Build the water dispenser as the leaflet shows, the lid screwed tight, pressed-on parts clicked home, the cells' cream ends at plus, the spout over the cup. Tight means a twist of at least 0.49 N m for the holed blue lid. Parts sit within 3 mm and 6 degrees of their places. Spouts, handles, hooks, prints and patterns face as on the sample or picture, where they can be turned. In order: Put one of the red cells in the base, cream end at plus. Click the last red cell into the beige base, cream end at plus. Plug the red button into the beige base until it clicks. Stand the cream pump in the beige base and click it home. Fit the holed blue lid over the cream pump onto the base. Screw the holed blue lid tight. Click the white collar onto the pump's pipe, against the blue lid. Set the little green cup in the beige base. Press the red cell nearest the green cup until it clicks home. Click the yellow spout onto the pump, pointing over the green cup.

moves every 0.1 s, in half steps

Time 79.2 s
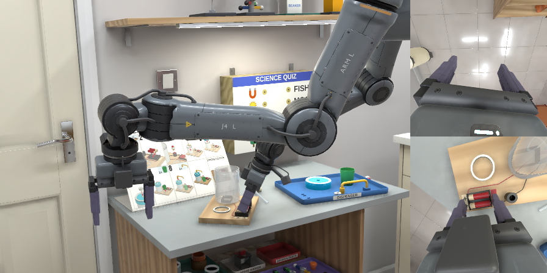C511 R525633619461592509524501597062e626542623 L454590485494599515596501527094e546545479

R506490502493500470500e461514470
R510500500487502443500e407522432
R508502492486500451500e413512442
R506502490493498478500e455500476
R508508498
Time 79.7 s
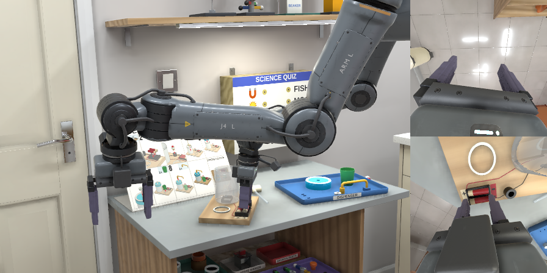C511 R526632619491600502524500597039e611545614 L454589485494599515596502527094e546545479

R504514500
R500518498
R504522496
R510532494
R516542491
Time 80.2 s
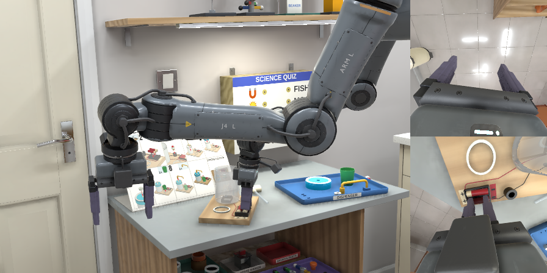C511 R527634619490600502524500597022e611544614 L454590485494599515596501527094e546545479

R518542491
hold
hold
R516530493
R516522495498502496500
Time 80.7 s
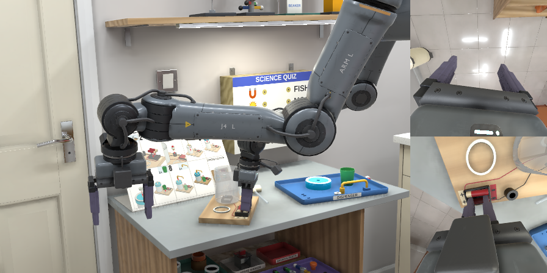C511 R526635619490599502524500597022e611545614 L454590485494599515596501527094e546545479

R520506503498506496500
R529488513500512496522
R545468532502522498500
R554454547504532500500
R574458555504538500500
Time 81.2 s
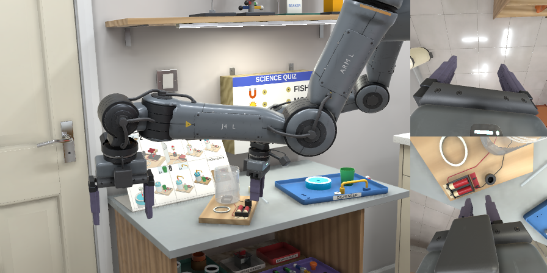C511 R538627627492600506543498590039e621547613 L454590485494599515596501527094e546545479

R591466560504542500500
R601472565506546500500
R603474567506546500500
R603476565506546502500
R601478565506546504500e573494481
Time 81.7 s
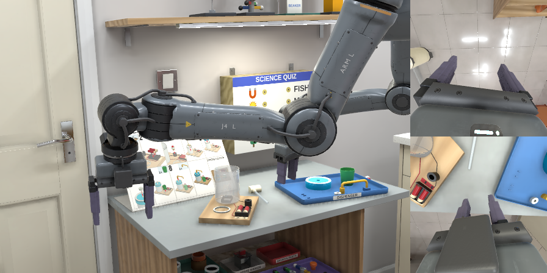C511 R566620645494599514577496563044e643548607 L454590485494599515596501527094e546545479

R601480565508546504500
R601482567508546504500
R601484565508544504500
R601486565508542504500
R601488565506538506500
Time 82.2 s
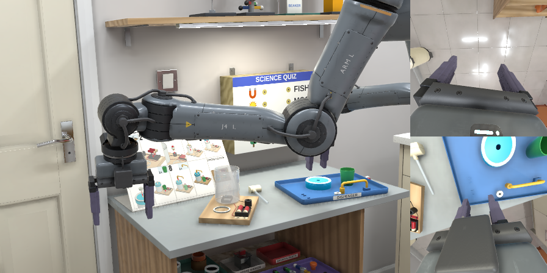C511 R594615663497597522597497525044e660545601 L454590485494599515596501527094e546545479

R601490565506532506500e545482490
R603492565504522504500e542480502
R603494567504516502500
R601500565
R599504563500504500500
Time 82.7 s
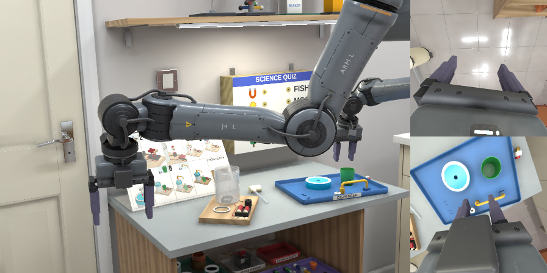C511 R623614681498597525600500509044e671540601 L454590485494599515596501527094e546545479

R599510565500502500500
R595518564
R589530560
R578538556
R560542543
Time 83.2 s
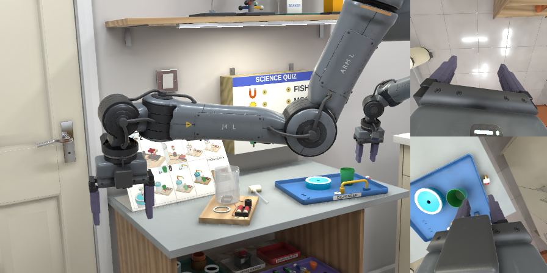C511 R647621698498597525600500508044e676533611 L454590485494599515596501527094e546545479

R543542532
R523534519
R510520508
R504510502
hold
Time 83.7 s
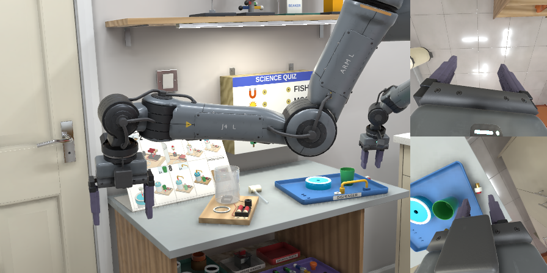C511 R652628702498597525600500508044e674532616 L454590485494599515596501527094e546545479

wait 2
R500500500
hold
R500500500500504500500
R500500502502510500500
R500500504504522502500
